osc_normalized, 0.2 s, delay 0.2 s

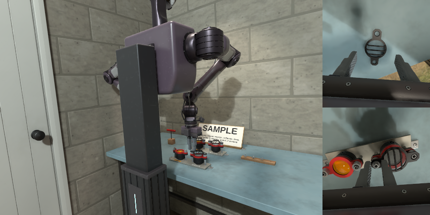R 240 -11 90, 0 0 -100, -12 -99 0, 20. L 173 284 62, 0 0 -100, -52 -86 0, 74. Base. Camera -600 -560 439, 74 67 -11, 66 -75 -7

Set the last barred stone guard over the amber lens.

[0.000, 0.000, -0.004, -0.002, 0.001, -0.490, 0.87, -0.005, 0.003, -0.151, -0.002, 0.001, -0.014, -0.35, 0.000, 0.000, 0.000]
